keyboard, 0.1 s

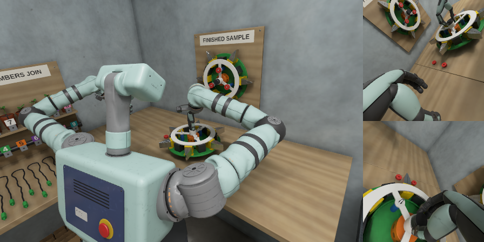R 6 395 801, -5 100 -4, -12 4 99, 18, tips 11 22 104, 20 53 105, 4 53 104. L -345 344 937, 0 100 -1, -90 0 -43, 49, tips 13 -9 104, 20 -70 105, 5 -70 105. Base. Camera 1363, -4 41 91, 99 11 0

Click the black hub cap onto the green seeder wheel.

R> r1 x15 L> x1
